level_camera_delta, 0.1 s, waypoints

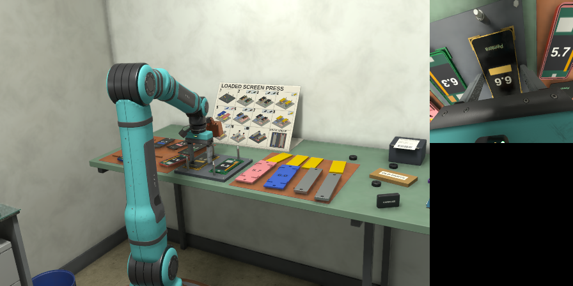R -104 653 1755, 0 100 0, -84 0 54, 79. Base. Camera 683, -2 32 95, 100 7 0

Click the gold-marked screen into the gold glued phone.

R500500500500499500498 B500499500
